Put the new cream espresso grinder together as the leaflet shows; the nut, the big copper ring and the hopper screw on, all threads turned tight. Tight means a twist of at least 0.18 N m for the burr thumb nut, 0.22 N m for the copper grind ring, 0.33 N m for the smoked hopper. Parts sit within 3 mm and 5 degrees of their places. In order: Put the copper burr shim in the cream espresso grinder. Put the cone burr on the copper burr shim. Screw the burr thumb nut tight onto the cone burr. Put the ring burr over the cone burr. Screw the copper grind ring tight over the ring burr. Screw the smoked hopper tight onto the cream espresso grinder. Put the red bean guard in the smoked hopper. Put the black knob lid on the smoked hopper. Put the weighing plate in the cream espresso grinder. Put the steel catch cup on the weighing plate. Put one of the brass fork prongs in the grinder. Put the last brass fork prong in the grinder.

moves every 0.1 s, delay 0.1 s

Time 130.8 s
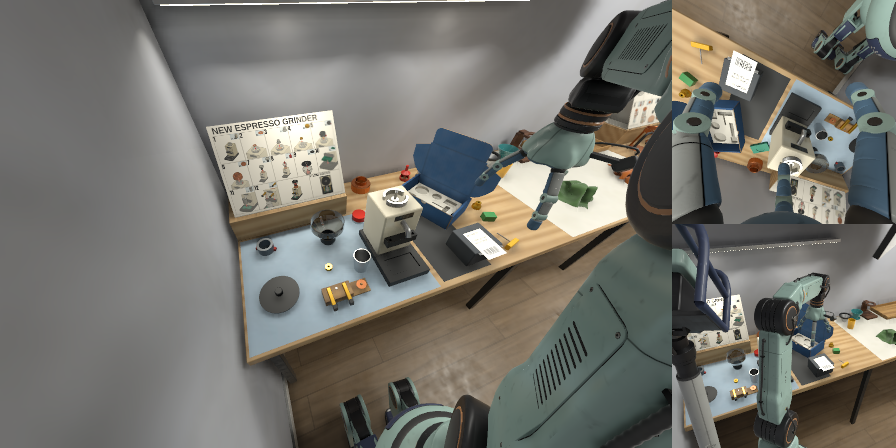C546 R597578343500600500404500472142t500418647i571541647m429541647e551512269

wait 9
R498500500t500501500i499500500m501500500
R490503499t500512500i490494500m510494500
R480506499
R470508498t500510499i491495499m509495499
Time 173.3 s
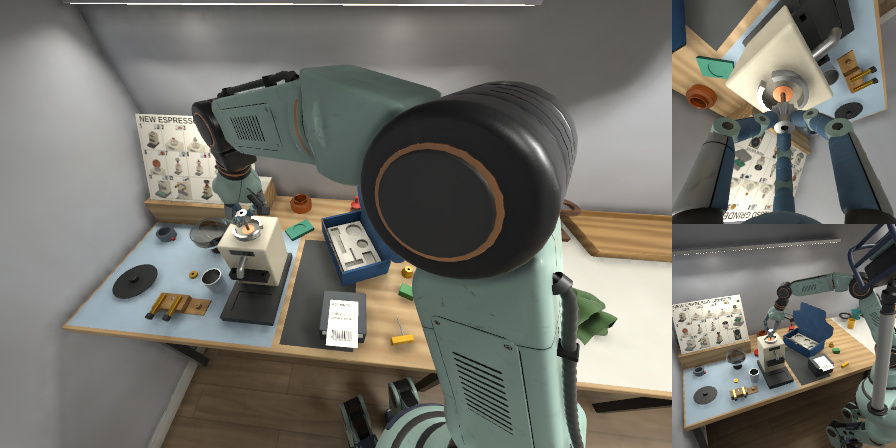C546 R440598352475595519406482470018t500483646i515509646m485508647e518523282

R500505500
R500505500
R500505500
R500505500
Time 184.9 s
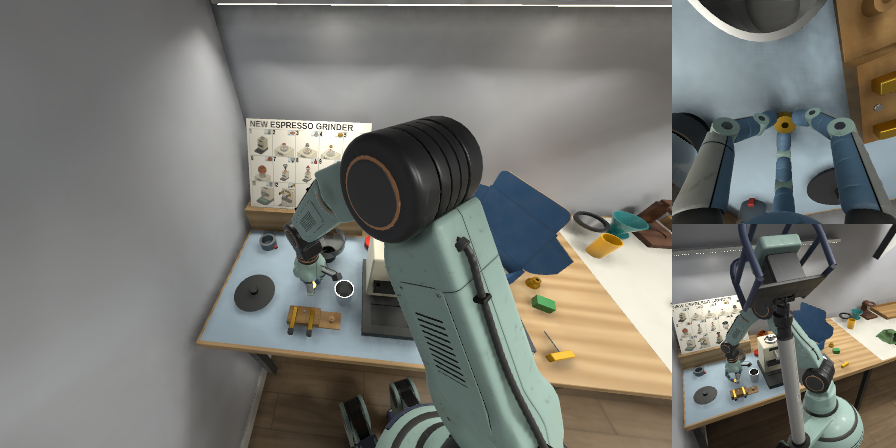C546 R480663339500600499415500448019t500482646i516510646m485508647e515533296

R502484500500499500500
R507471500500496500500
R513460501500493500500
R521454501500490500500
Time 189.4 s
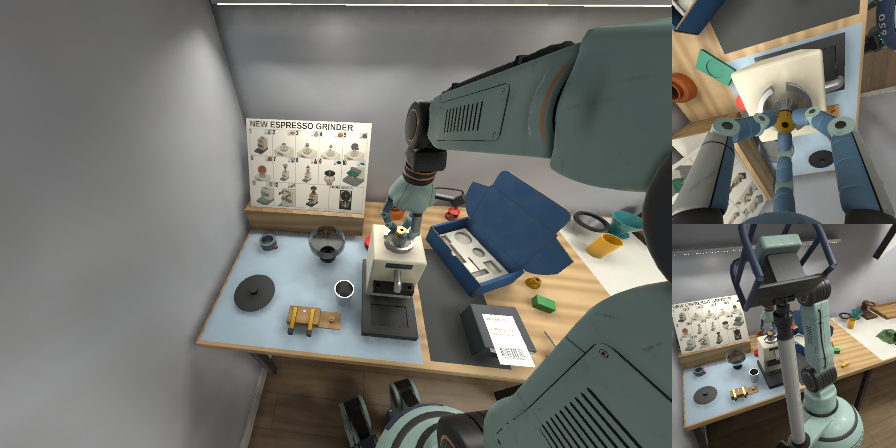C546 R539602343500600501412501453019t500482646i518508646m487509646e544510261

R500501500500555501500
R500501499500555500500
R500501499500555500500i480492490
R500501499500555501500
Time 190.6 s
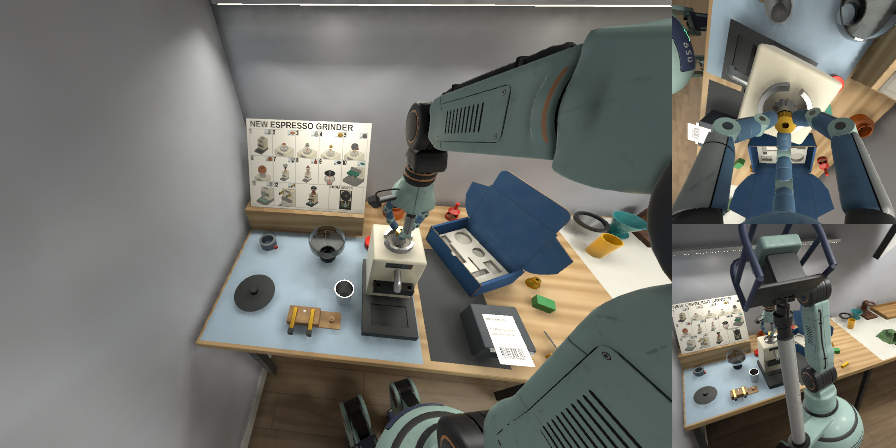C546 R539603342501600500541499591019t500483646i516510646m486508647e544510260

R499501500500554501500
R499501501500556501500
R499501501501555500500
R499501500501555500500
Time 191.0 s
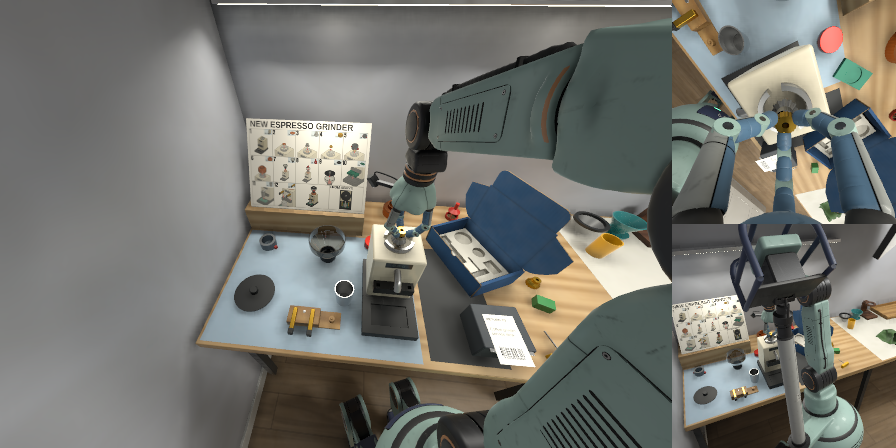C546 R539603342501600500595499532018t500483646i517510646m486508647e544510260

R499501501500555501500
R499501501500555501500
R499501501500555500500t500513493i481489489m519490488
R499501500500555500500
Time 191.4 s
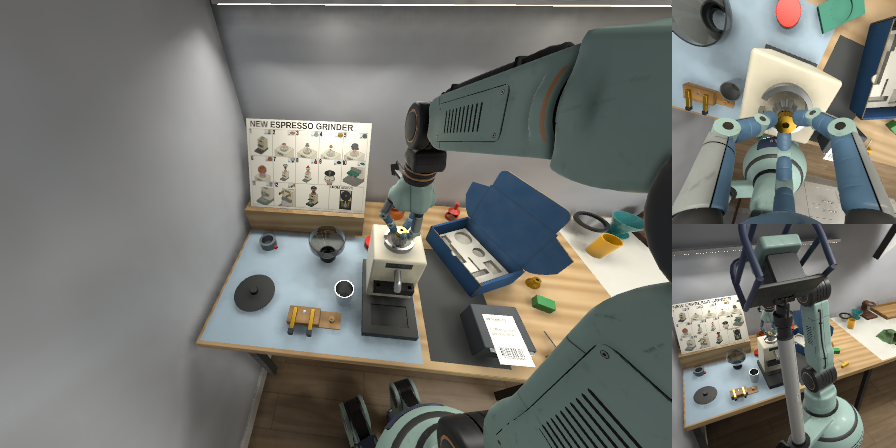C546 R538603342501600500588499452018t500483646i517510646m486508646e544510261

R500501500501554501500
R500501501501544501500
R500501501500531500500i481491489m518491489
R500501500500516500500
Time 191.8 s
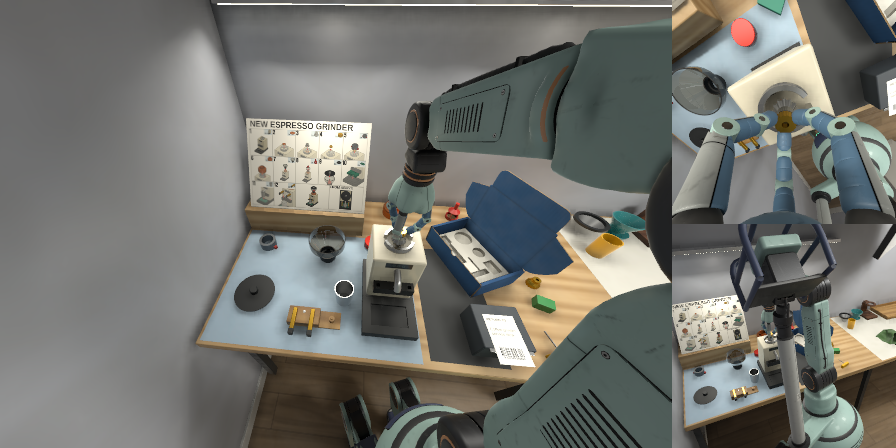C546 R538603342500600500535500406018t500483646i517509646m487508646e544510261

hold
R500500500
hold
Rt500510495i485493493m513493493
R500501500500498500500t500503499i495497498m505498498
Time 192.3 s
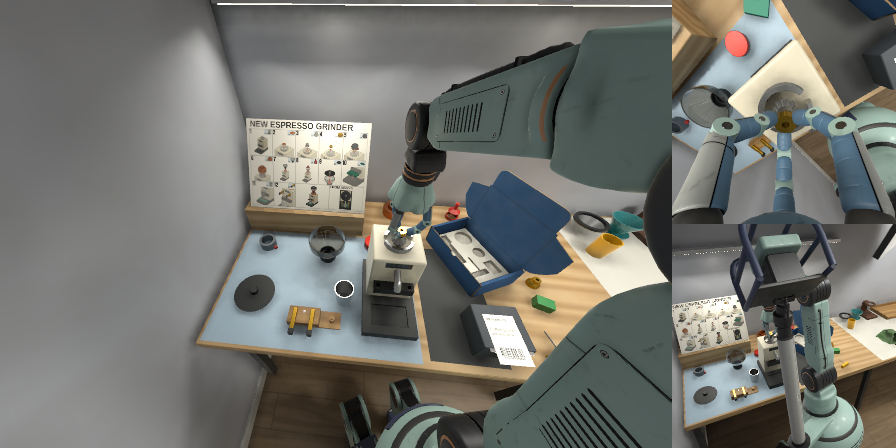C546 R538603342500600500527500404018t500483646i517509646m487508646e544510260

R500501500500495500500t500499500i501500500m499500500
R500501500500484500500t500497500i503501500m498502500
R500501500500471500500t500496500i504502500m497503500
R500500500500458499500
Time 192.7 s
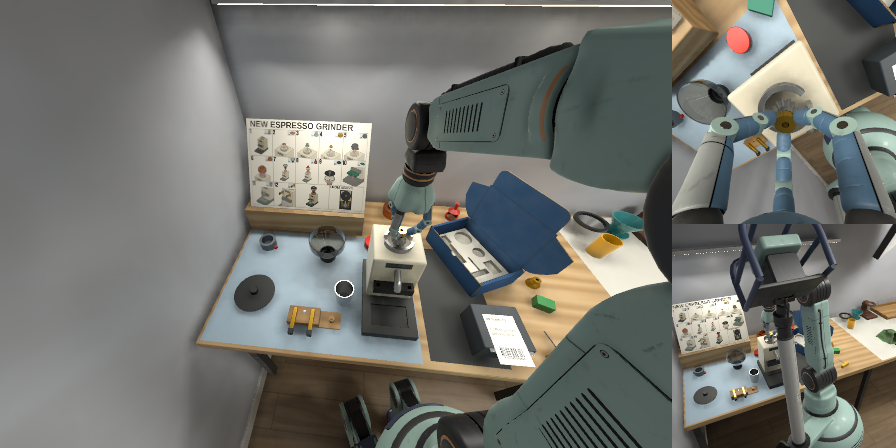C546 R538603342500600500543500410024t500480646i520510646m484509646e544510261

R500500500500450499500t500498500i501501500m498501500
R500500500500446500500t500499500i499500500m497501500
R500500500500444500500t500498500i499500500m497501500
R500500500500444500500m497501500
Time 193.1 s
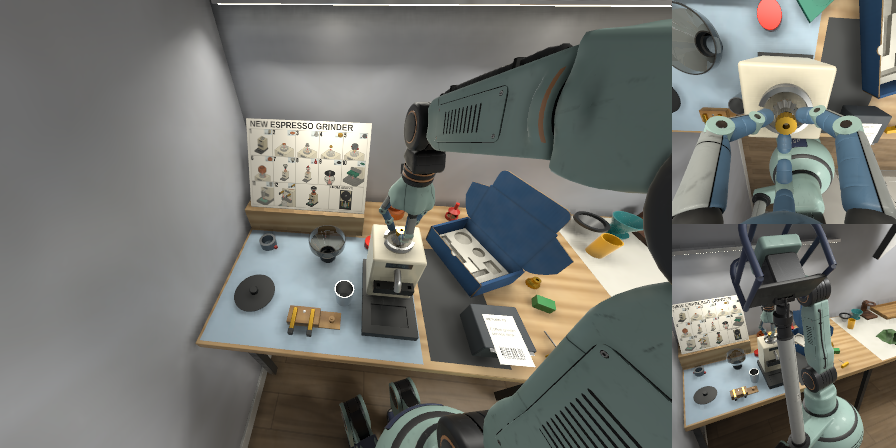C546 R538603342500600500593500464029t500478646i521512646m481511646e544510260

R500500500500445499500
R501500500500445499500
R500500500500445500500
R500500500500445500500
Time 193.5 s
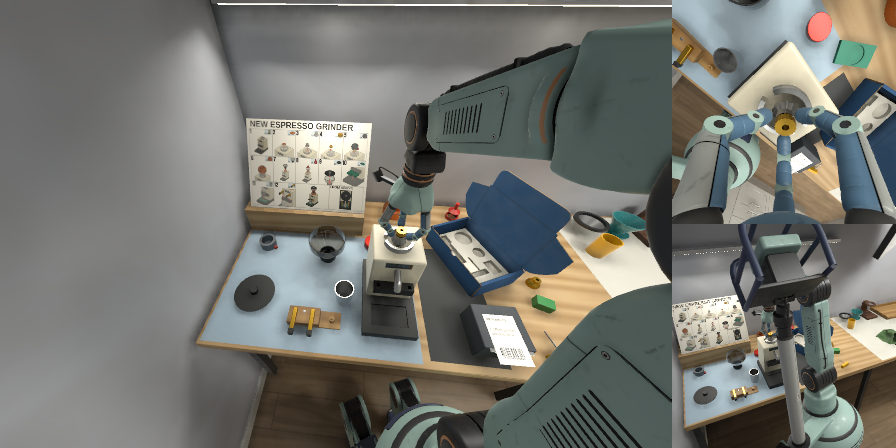C546 R538603342501600501589499545031t500476646i521512646m479512646e544510260

R501500500500445499500
R501500500500444499500
R500500500500445500500
R500500500499445500500
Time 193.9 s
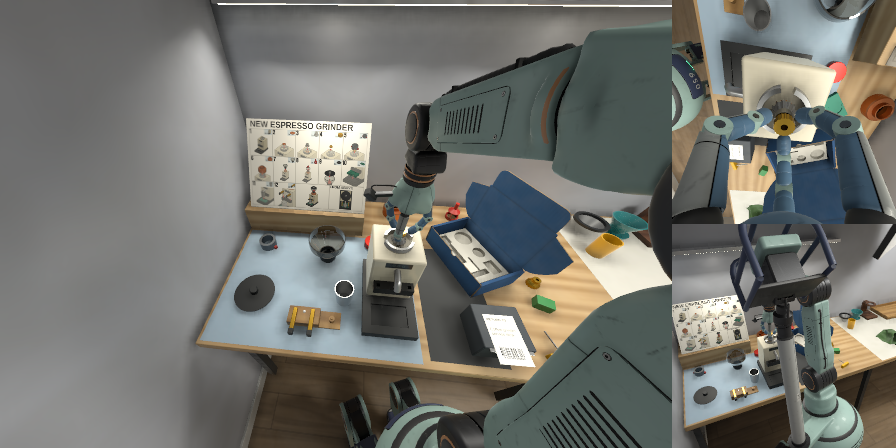C546 R539603342500600501527499596032t500476646i521512646m479512646e544510260

R500500500500445499500i500501500
R500500501500445499500
R500500500500445499500
R500501500500445500500
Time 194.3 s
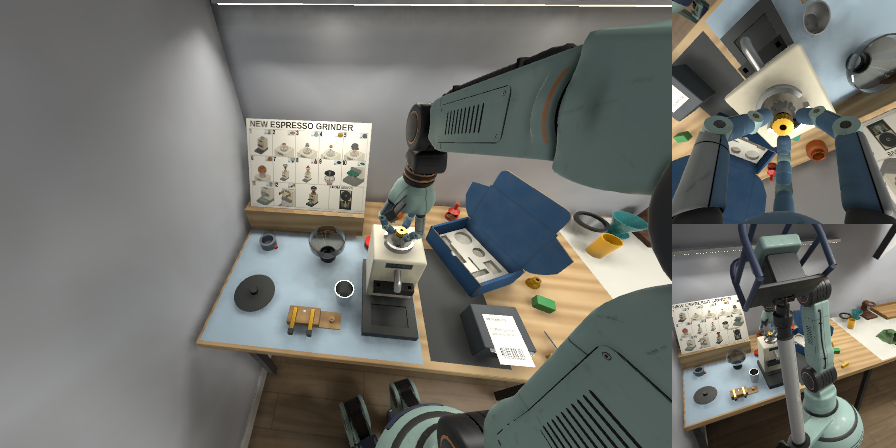C546 R539603342500600501447500585032t500476646i521512646m479512646e544510260

R500500500500445500500
R501500500500446499500
R501500500500445499500
R500500500500445499500
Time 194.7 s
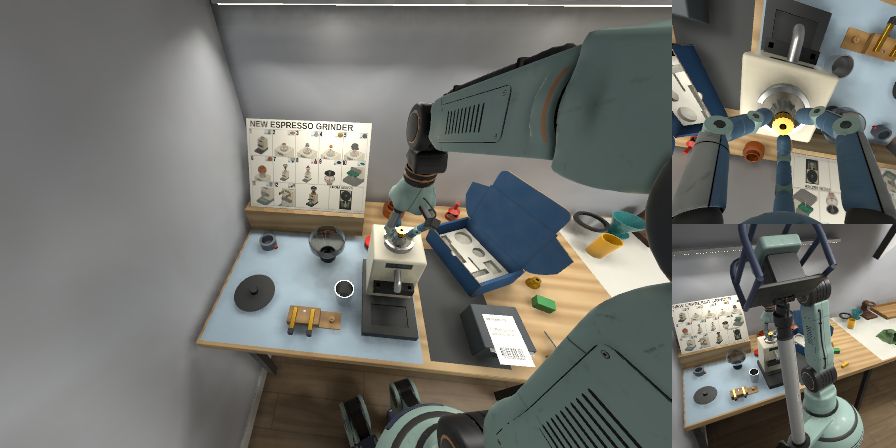C546 R539603342500600500402500519032t500476646i521512646m479512646e544510260

R500500500500445499500
R500500500500445500500
R500500500500446500500
R500501500500445499500
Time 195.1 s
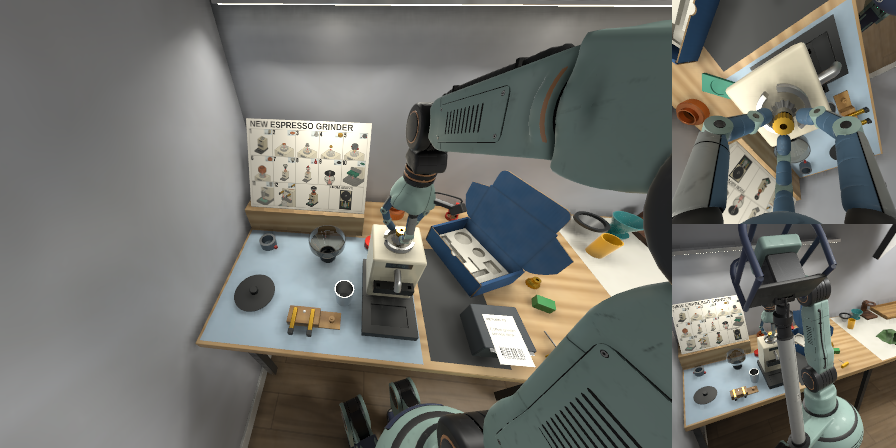C546 R539603342500600500420500440032t500476646i521512646m479512646e544510261

R500501500500446499500
R500500500500456500500
R501500500500470500500
R501500500500484500500
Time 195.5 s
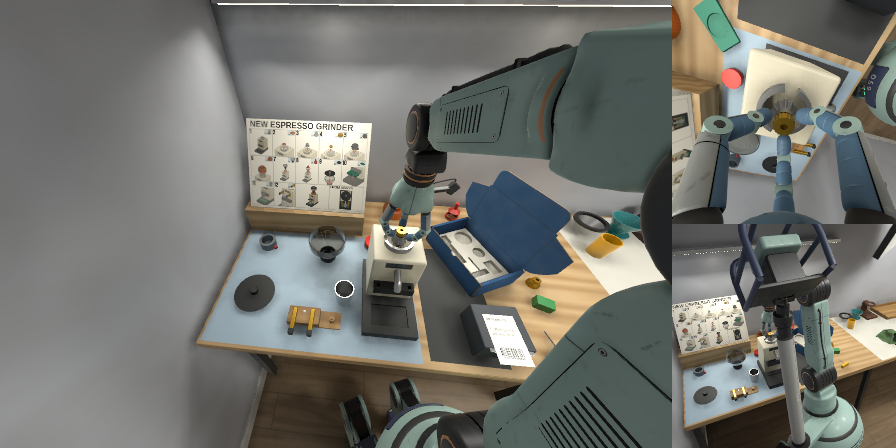C546 R539603342500600500478500402032t500476646i521512646m479512646e544510261

R500500500
hold
hold
R500500500500502500500t500504500i497498500m504498500
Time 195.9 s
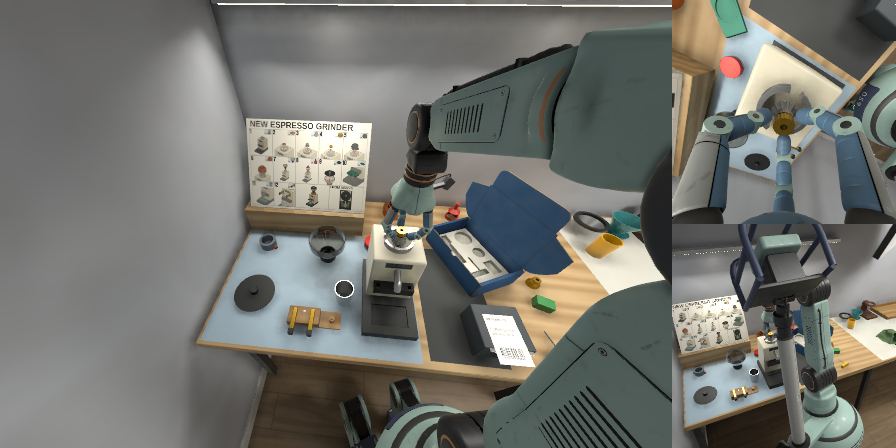C546 R539603342500600500487500401032t500476646i521512646m479512646e544510261

R500500500500504500500
R500500500500508500500t500504500i497498500m504498500
R500500500500513500500t500504500i497498500m504498500
R500500500500524500500t500504500i497498500m504498500
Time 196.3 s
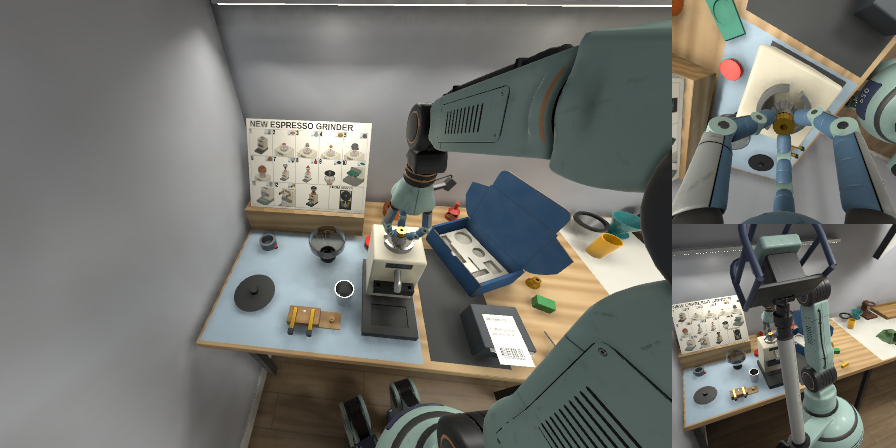C546 R539603342500600500478500402024t500480646i518511646m483510647e544510261

R500500500500535500500t500499500i497498500m499500500
R500500500500544500500t500501499i499500500m502498499
R500500499500551500500t500507497i492496496m509494495
R500500500500553500500t500514494i486493492m516491491
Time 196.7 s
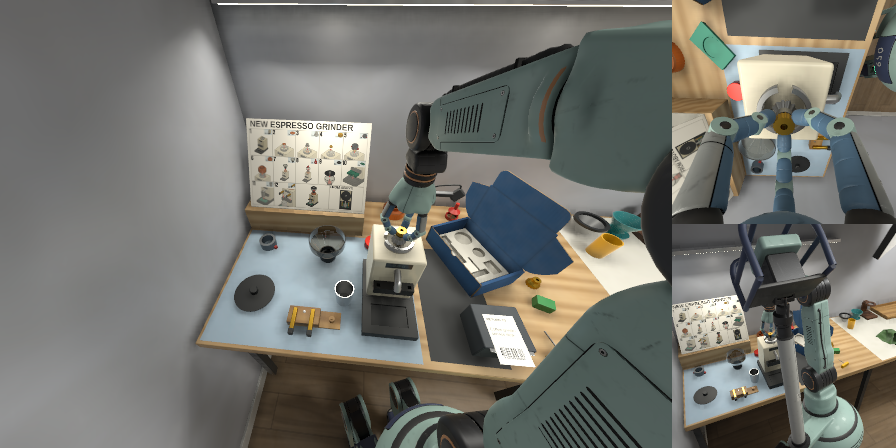C546 R539603342500600500429500429022t500480646i517509647m484510647e544510261

R500500500499554500500t500516493i481491489m519488489
R500500500499554501500
R500500500500554501500
R500500500500554500500
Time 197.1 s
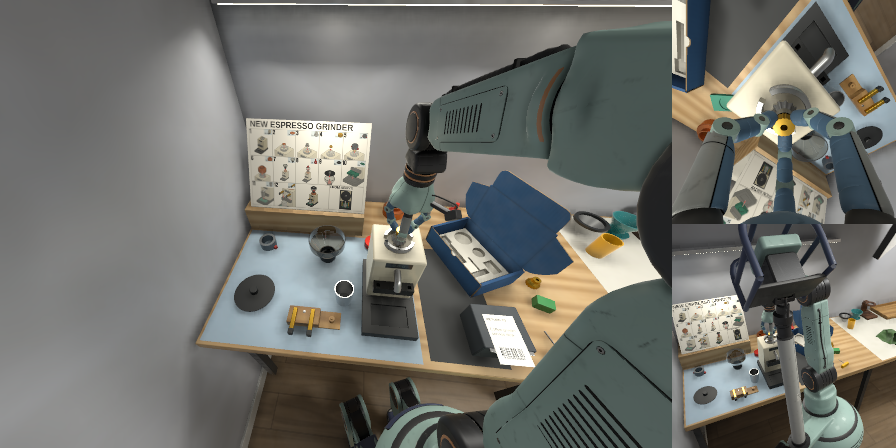C546 R539603342500600499400500502019t500483646i516508646m485510646e544510261

R500500500500554500500m517487489
R500500500500553500500
R500500500500553501500
R500500500500553501500
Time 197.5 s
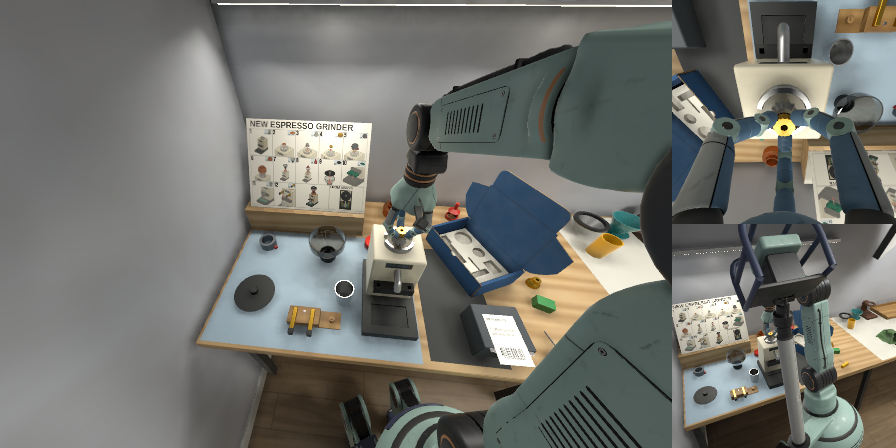C546 R539603342500600500433500574019t500483646i516508646m485510646e544510261

R500500500500554500500
R500500500500554500500i481493490
R500500500500554501500
R500500500500553501500
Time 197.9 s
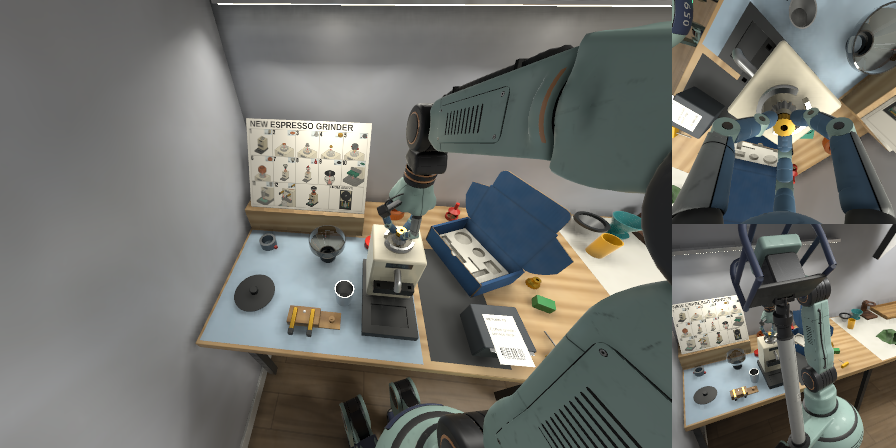C546 R539604342500600500507500600019t500483646i516508646m485510646e544510260

R501500500500554500500
R501500500500553500500
R501500500500554501500
R501500500500554501500
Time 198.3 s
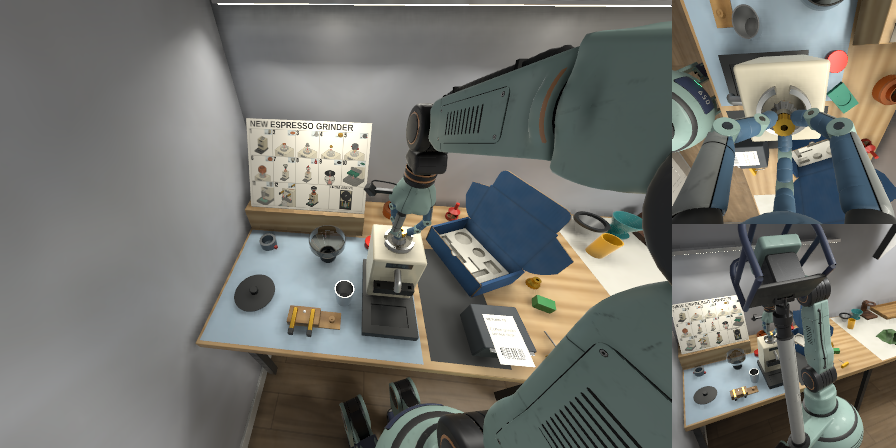C546 R539604342500600500577500563019t500483646i516508646m485510646e544510260

R500500500500553500500
R500500499500553500500
R501500499500554500500i481494490m517486489
R501500499500554500500
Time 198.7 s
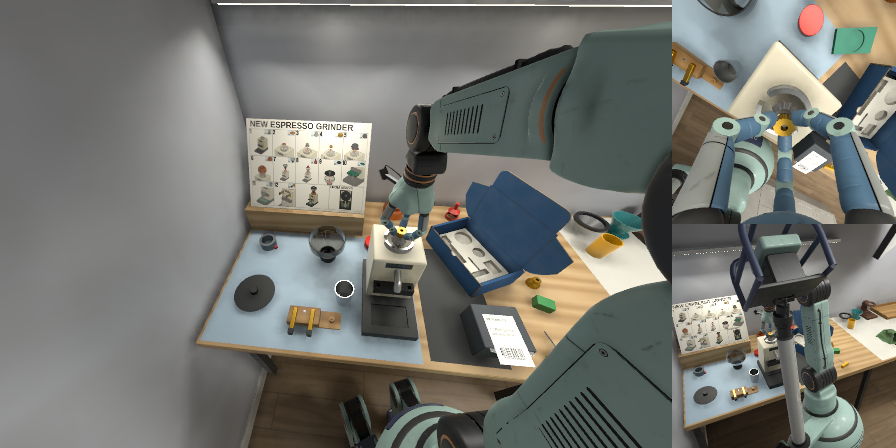C546 R539604342500600501599500488019t500483646i516508646m485510646e544510260

R500500499500554500500
R500500499500554501500
R500500499500552501500
R500500499500542500500
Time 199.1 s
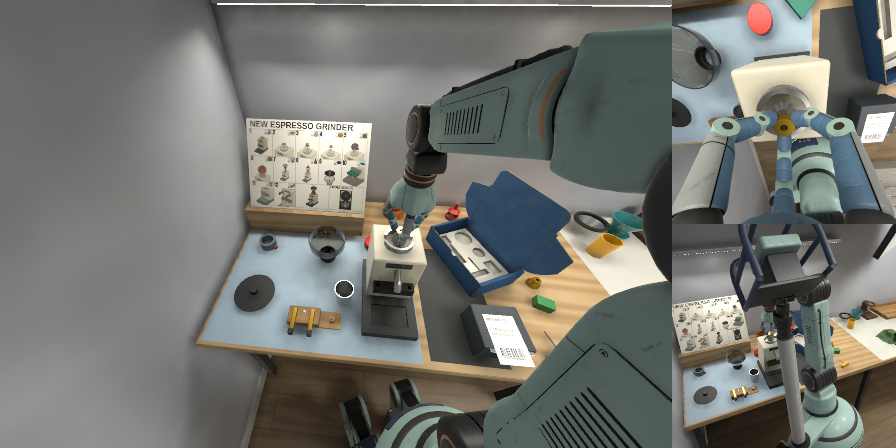C546 R539604342500600501560501420019t500483646i515509646m485509646e544510260

R500500499499530500500
R500500499499517500500
hold
hold
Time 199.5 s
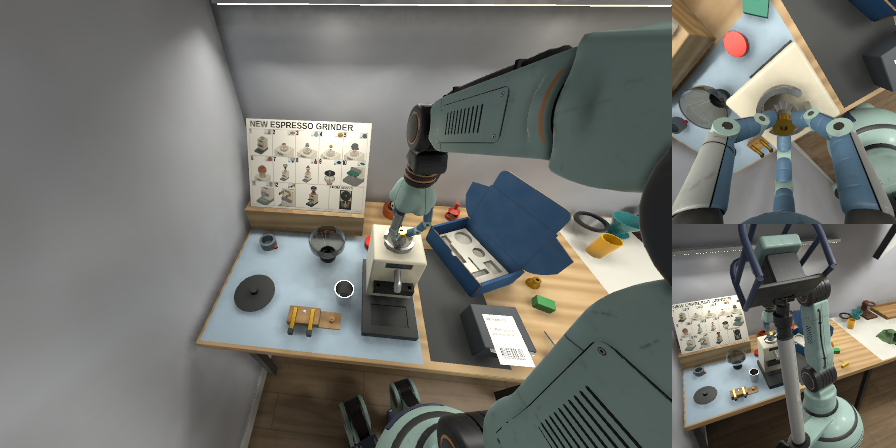C546 R539604342500600500525500403019t500483646i515509646m485509646e544510261

hold
R499500499500498500500t500507497i490497496m509493496
R499500499500494500500t500499500i499500500m501500500
R499500499500483500500t500498500i502501500m498501500
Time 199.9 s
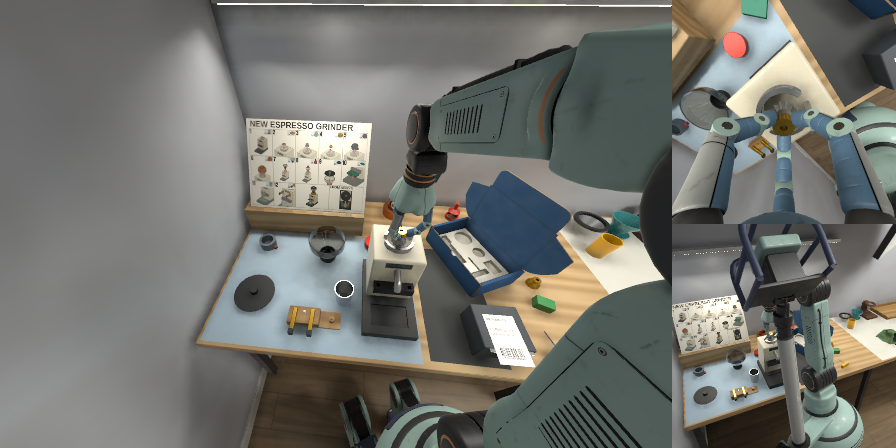C546 R539604342500600500528500404020t500482646i515509646m484509647e544510261

R499500500500471500500t500497500i503502500m497502500
R500500500500458500500t500497500i503502500m496502500
R500500500500449500500m497502500
R500500500500445500500t500498500i502501500
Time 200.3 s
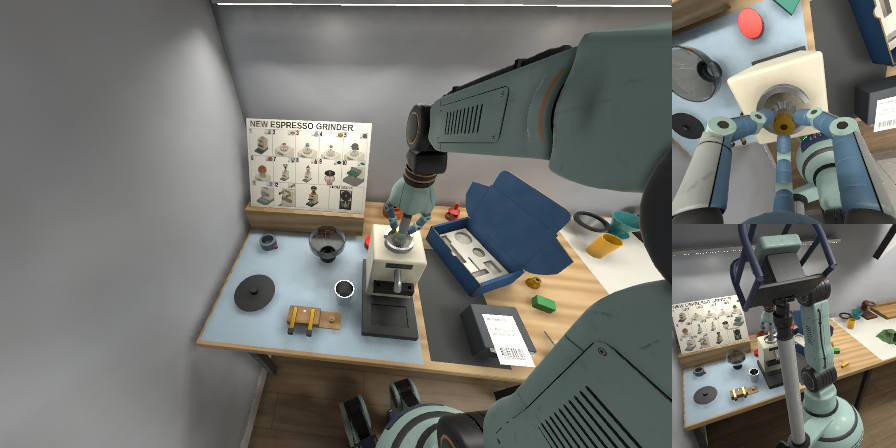C546 R539604342500600500577500436028t500478647i519511646m480511647e544510261

R500500500500445500500t500498500m499501500
R500500500500446500500i502501500
R500500500500445500500
R500500500500444500500
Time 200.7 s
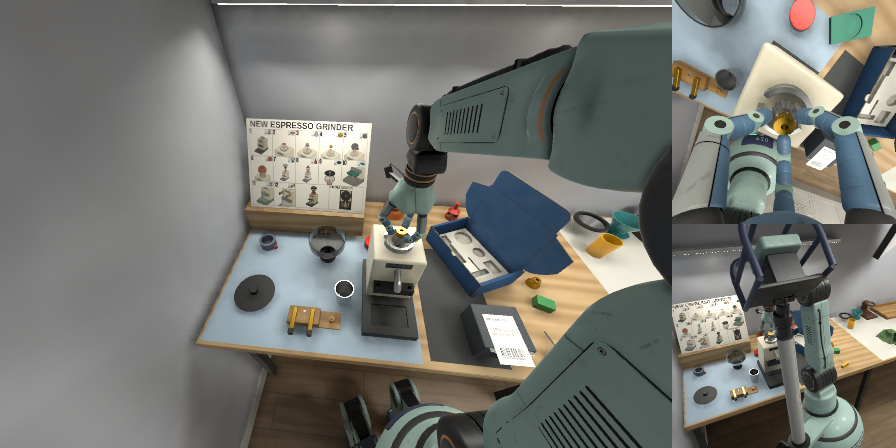C546 R539604342500600500599500513032t500476647i521512646m479512647e544510261

R500500500500444500500
R500500500500445500500
R500500500500445500500
R500500500500445500500
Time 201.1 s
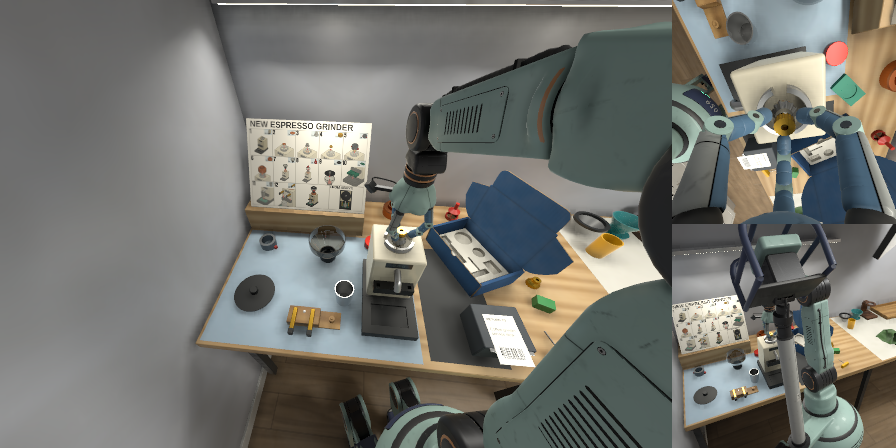C546 R539604342500600500557501582032t500476647i521512646m479512647e544510261

R500500500500445500500
R500500500500445500500
R500500500500445500500
R500500500500445500500
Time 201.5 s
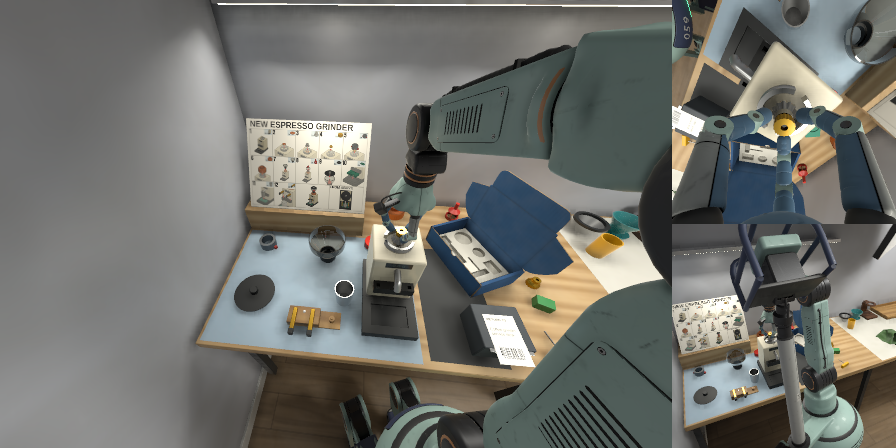C546 R539604342500600499478500598032t500476647i521512646m479512647e544510261

R500500500500444500500
R500500500500444500500
R500500500500445499500
R500500500500445499500
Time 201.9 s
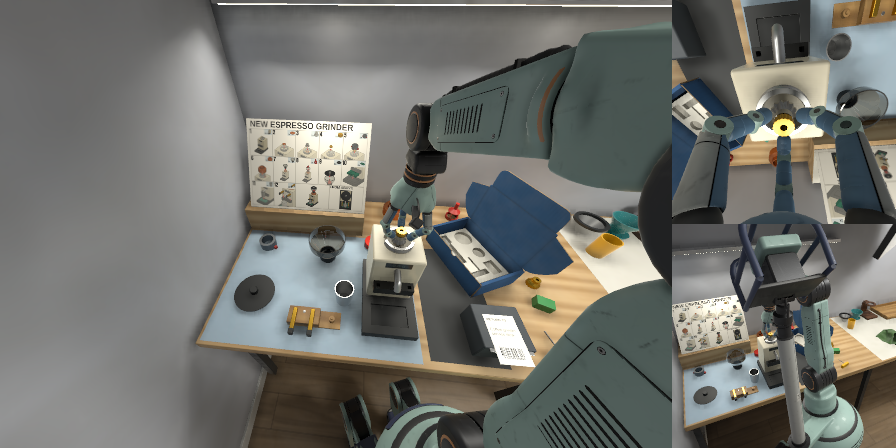C546 R539604342500600499413501549032t500476647i521512646m479512647e544510261

R500500500500445500500
R500500500500445500500
R500500500500444500500
R500500500500445500500
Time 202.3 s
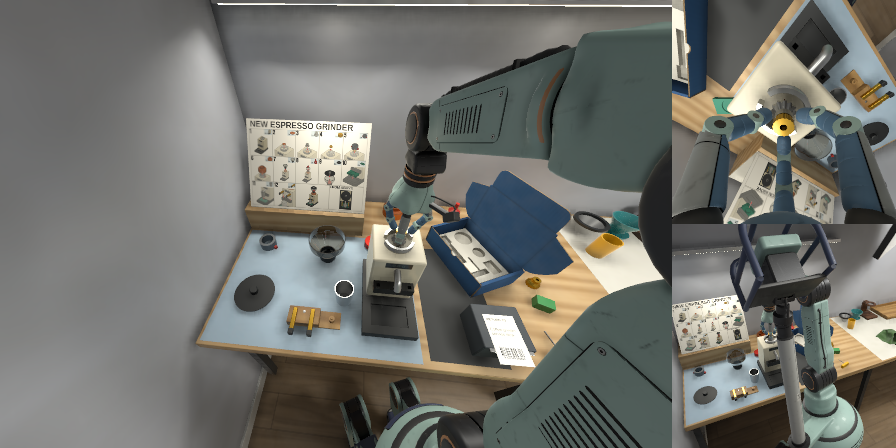C546 R539604342500600500405500468032t500476647i521512646m479512647e544510261

R500500500500445500500
R500500500500445500500
R500500500500447500500
R500500500500457500500
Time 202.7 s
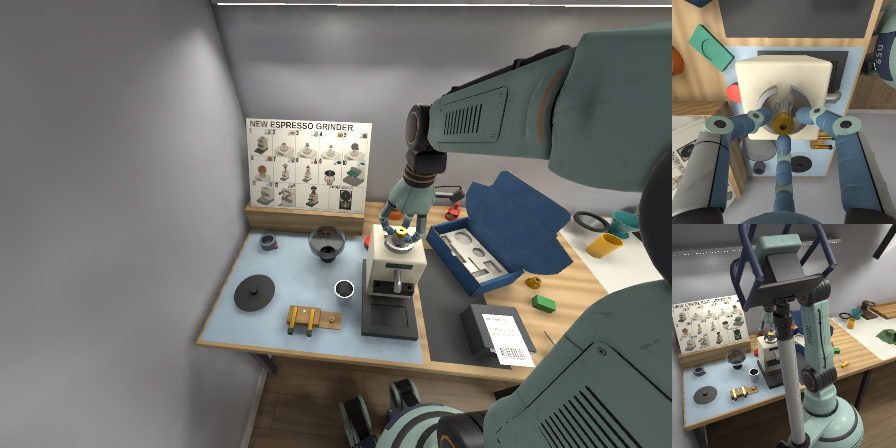C546 R539604342500600500458500409032t500476647i521512646m479512647e544510261

R500500500501469500500
R500500500501484500500
R500500500500495500500
hold
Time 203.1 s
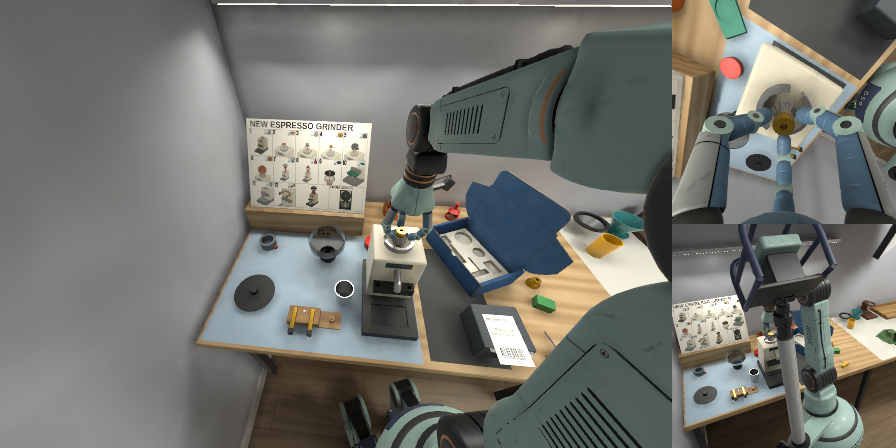C546 R539604342500600500486500401032t500476647i521512646m479512647e544510261

hold
R500500500500502500500t500505500i496498500m504498500
R500500500500504500500
R500500500500508500500t500505500i496498500m504497500
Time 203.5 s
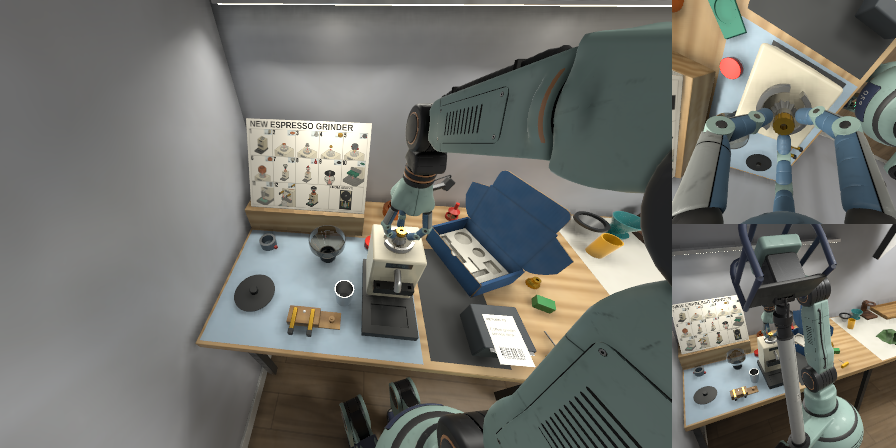C546 R539604342500600500483500401026t500479647i519511646m482511647e544510261

R500500500500513500500t500505500i496498500m504497500
R501500500500524500500t500500499i496498500m504497500
R501500500500535500500t500502499i500499500m501499499
R500500500500545500500t500508497i493496497m508496496
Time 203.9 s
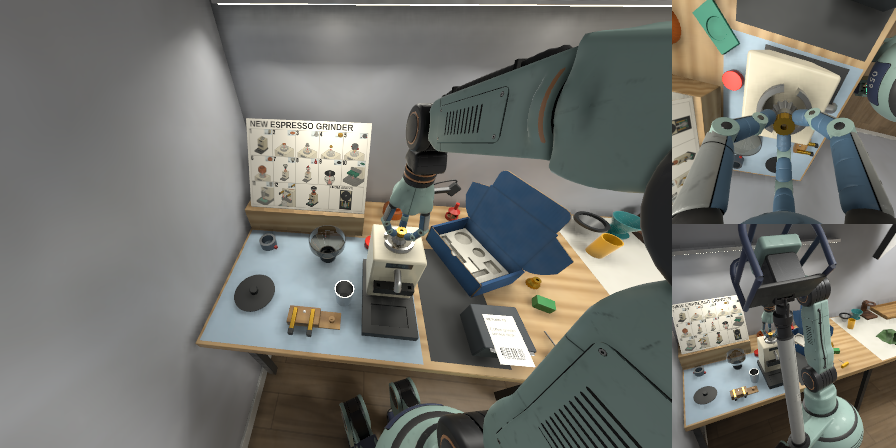C546 R539604342500600500450500413022t500480647i517509647m484510647e544510261

R500501500500550500500t500514494i486493492m515491491
R500500500500553501500t500516493i481491489m519487488
R500500500500554501500
R500500500500554500500i481492490
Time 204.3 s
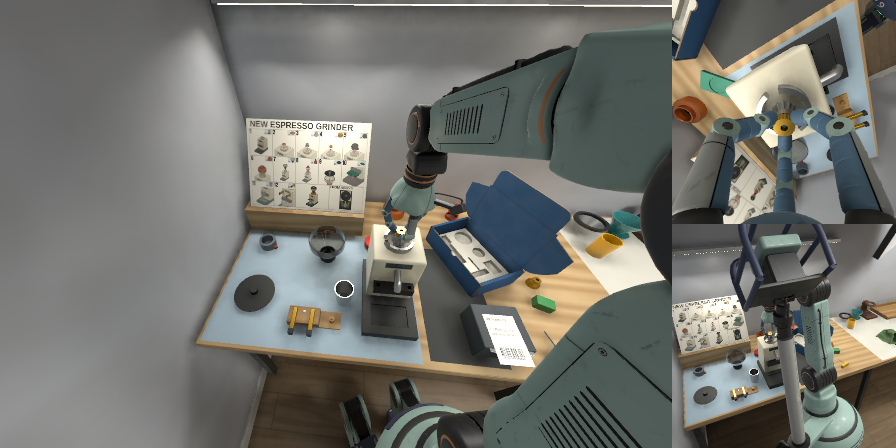C546 R539604342500600500404500473019t500483646i516508646m485510646e544510261

R499500500500554500500i481493490
R499500500500554501500
R500500500500553501500
R500500500500553501500
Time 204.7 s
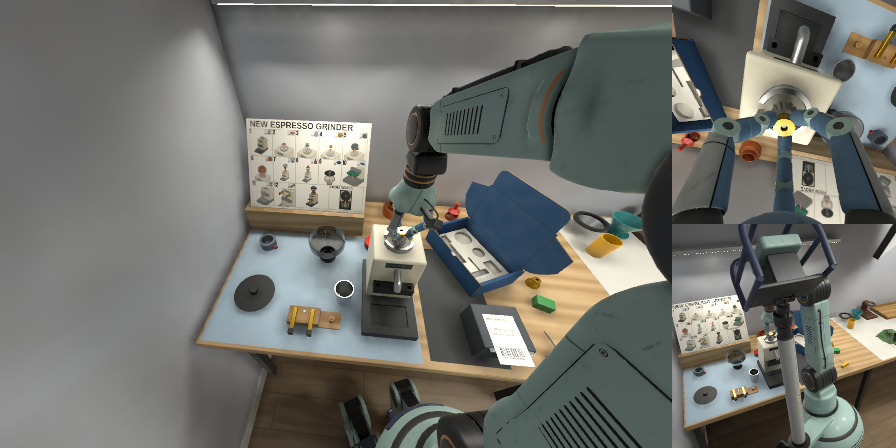C546 R539604342500600500414500551019t500483646i516508646m485510646e544510261

R500500500500554501500
R500500500500554501500
R500500501500553500500i481493490m518486488
R500500501500553500500
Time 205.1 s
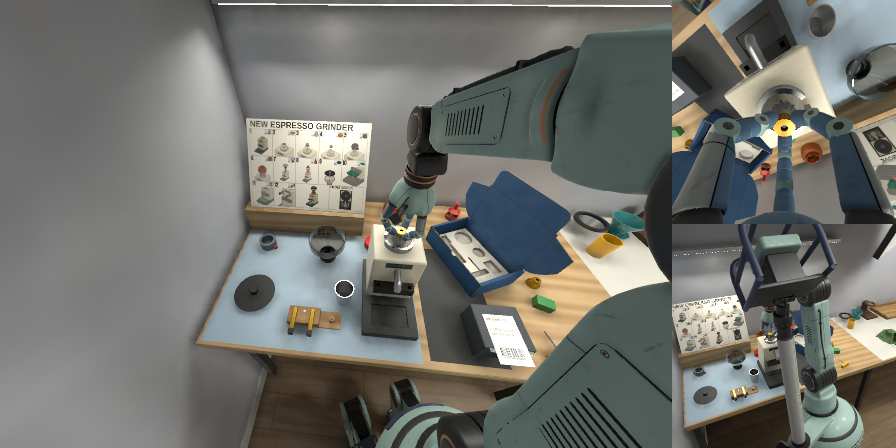C546 R539604342500600500478500597018t500483646i516508646m485510646e544510261

R500500500500554501500
R501500500500554501500
R501500500500554501500
R501500500500553500500i481494489
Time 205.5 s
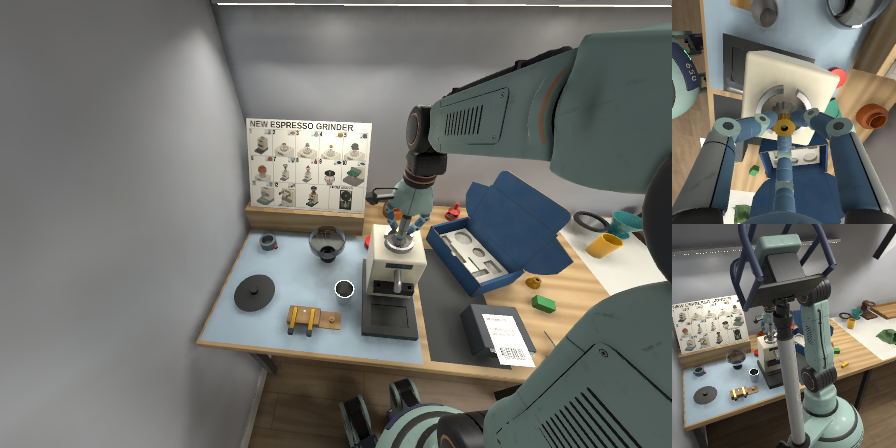C546 R539604342500600500555500584018t500483646i515508646m485509646e544510260

R501500500500554500500
R501500500500554500500
R501500500500554501500t500514493i481494490m517486489
R501500499500554501500
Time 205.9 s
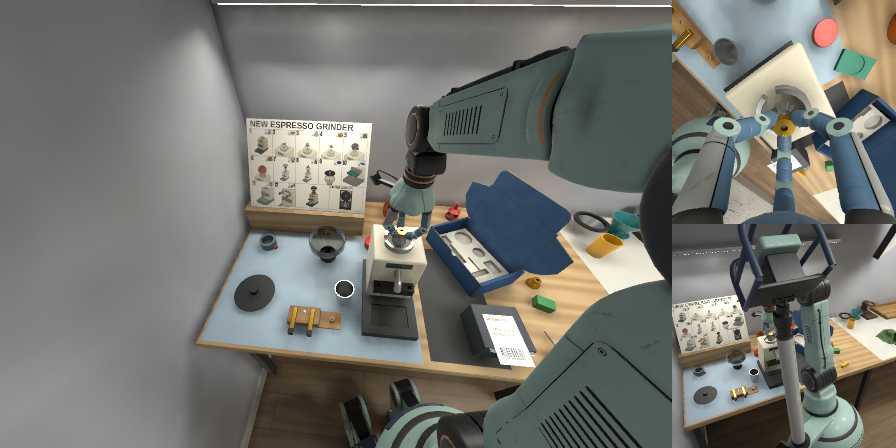C546 R539604342500600500598500518018t500483646i515509646m485509646e544510261

R501500499500554500500
R500500499500554500500
R500500499500554500500
R500500499500553500500
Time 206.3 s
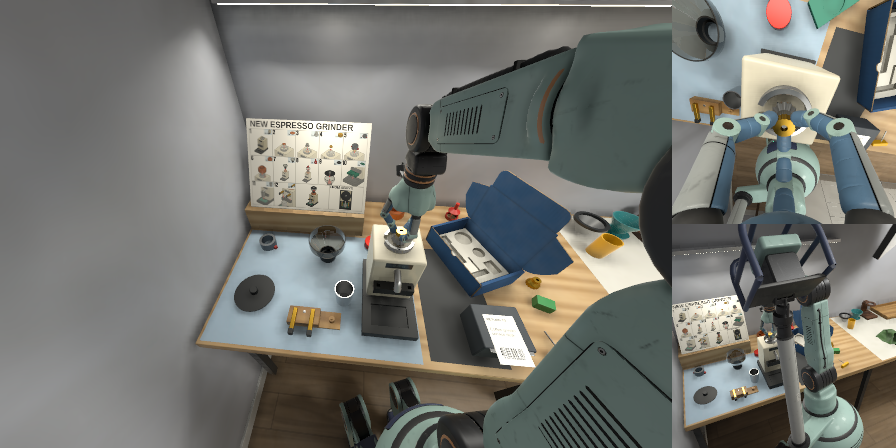C546 R539604342500600500581500441019t500483646i515509646m484509646e544510261

R500500499500551500500
R500500499500542500500
R500500499500531500500
R499500499500516500500i481495490
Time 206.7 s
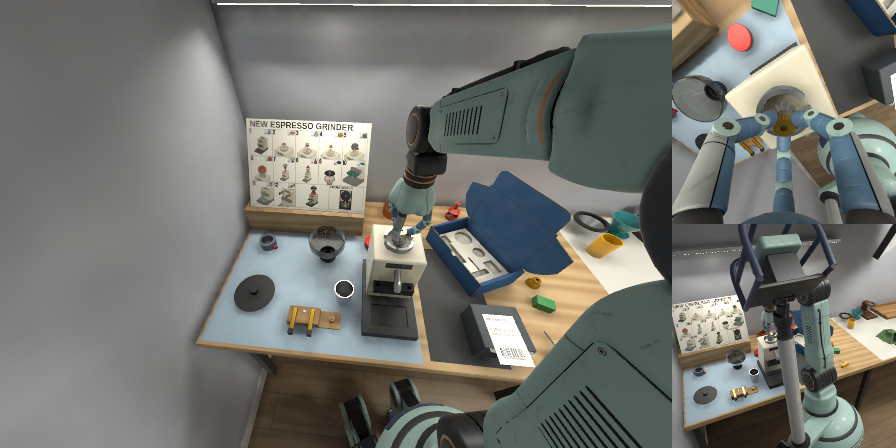C546 R539604342500600500530500405019t500483646i515509646m484509646e544510261

R499500499500505500500
hold
hold
R499500499500498500500t500507497i490497496m510493495
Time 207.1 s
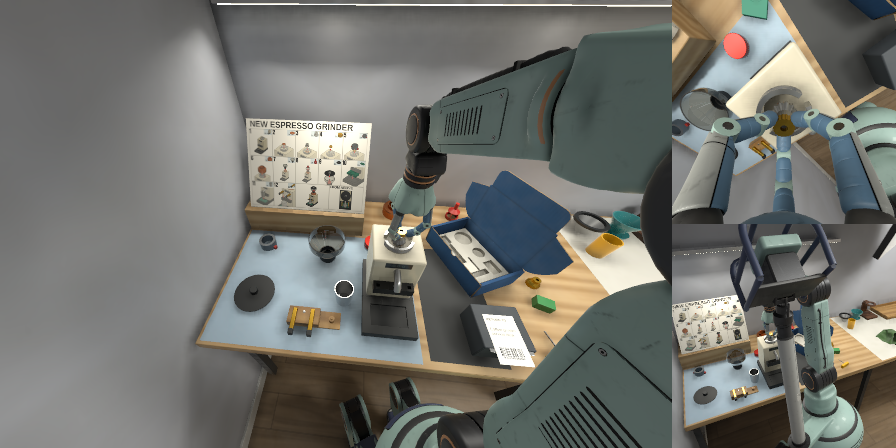C546 R539604342500600501525501403019t500483646i515509646m484509646e544510261

R499500499500494500500t500499500i500499500m501500500
R499500499499484499500t500498500i502501500m498501500
R499500499499471499500t500496500i503502500m497502500
R500500500500459500500t500495500i504503500m495503500
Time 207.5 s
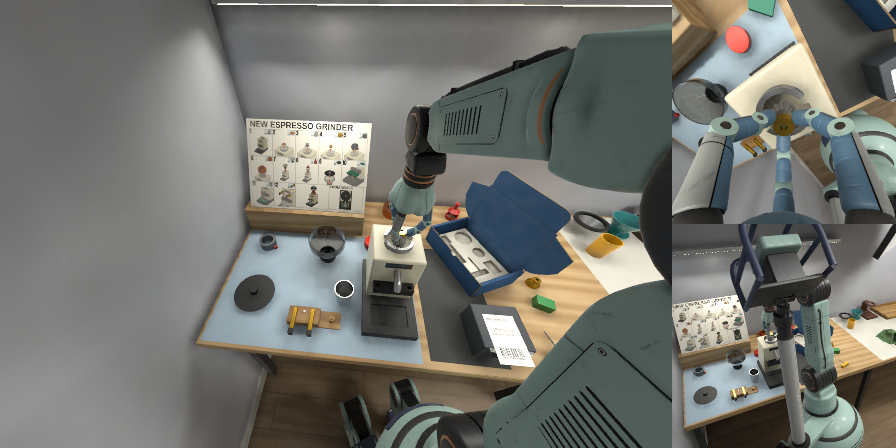C546 R539604342501600500548499412024t500479647i517510646m482510647e544510261

R500500500500451500500t500495500i505503500m496503500
R500500500500448500500t500497500i503501500
R500500500500447500500
R500500500500447499500
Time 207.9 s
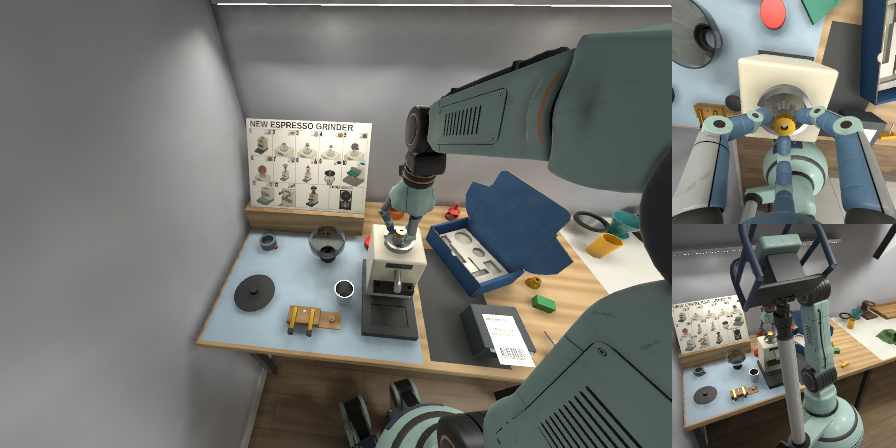C546 R539604342500600500595500469033t500475647i521512646m478512647e544510261

R500500500500447499500
R500500500500448500500
R500499500500448500500
R500499500500448500500
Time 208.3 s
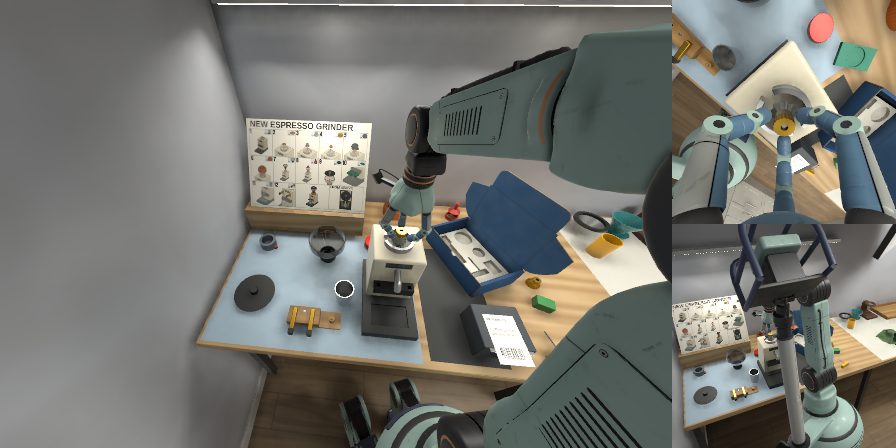C546 R539604342500600501589499546033t500475647i521512646m478513647e544510260

R500500500500447499500
R501500500500447499500
R500500500500447500500
R500500500500448500500
